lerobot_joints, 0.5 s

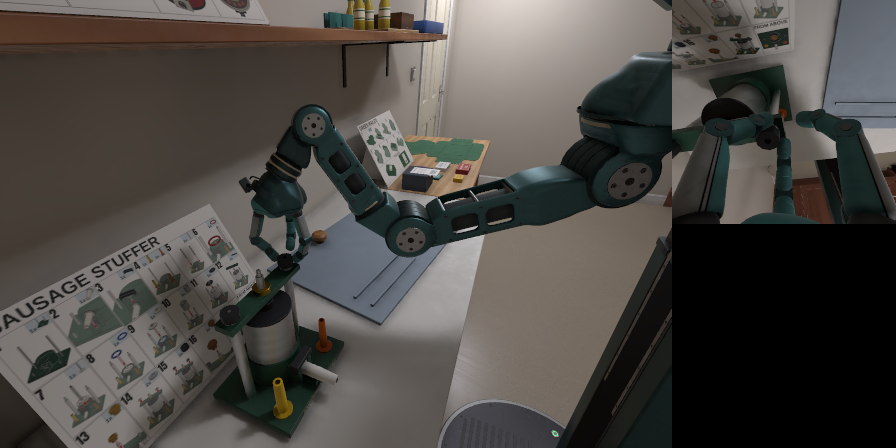R joints -23 65 82 18 -109 165, 582 250 1071, 0 0 -100, -63 -77 0, 32, tips 0 -24 152, 22 13 152, -22 12 153. Torso joints 578. Base. Camera 237 673 1414, 42 -77 -47, -89 -46 -5
{"j1.pos": -23.3, "j2.pos": 65.3, "j3.pos": 81.7, "j4.pos": 18.3, "j5.pos": -109.3, "j6.pos": 164.7, "grip.pos": 22, "thumb_x.pos": 0.0, "thumb_y.pos": -23.5, "thumb_z.pos": 152.2, "index_x.pos": 21.7, "index_y.pos": 12.5, "index_z.pos": 152.1, "middle_x.pos": -21.6, "middle_y.pos": 12.5, "middle_z.pos": 152.5, "t1.pos": 577.9, "forward.pos": 0.0, "left.pos": 0.0, "turn_left.pos": 0.0}

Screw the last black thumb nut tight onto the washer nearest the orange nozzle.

{"j1.pos": -26.9, "j2.pos": 68.0, "j3.pos": 74.3, "j4.pos": 15.6, "j5.pos": -104.2, "j6.pos": 165.3, "grip.pos": 22, "thumb_x.pos": 0.0, "thumb_y.pos": -24.1, "thumb_z.pos": 152.7, "index_x.pos": 21.1, "index_y.pos": 12.0, "index_z.pos": 152.8, "middle_x.pos": -19.8, "middle_y.pos": 11.7, "middle_z.pos": 151.8, "t1.pos": 577.9, "forward.pos": -0.2, "left.pos": 0.0, "turn_left.pos": 0.0}
